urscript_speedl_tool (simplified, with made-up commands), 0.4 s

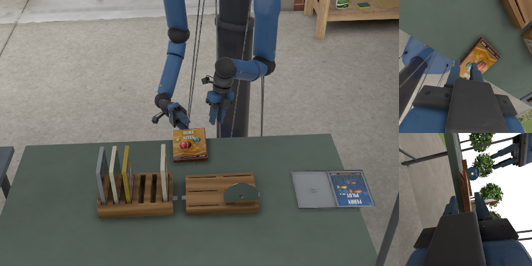R -83 1294 1658, 50 -1 -87, -1 -100 0, 42. L 39 1167 1532, -15 98 -12, -84 -19 -51, 27. Base. Camera 1303, -1 63 78, 100 2 0

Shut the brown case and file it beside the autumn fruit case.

right: speedl(in_tool([-0.003, -0.002, 0.020, -0.01, 0.00, -0.01]), a=5)
right: rq_move(141)
left: speedl(in_tool([0.000, 0.000, 0.000, 0.00, 0.00, 0.00]), a=5)
left: rq_move(183)
set_base([0.000, 0.000, 0.000])
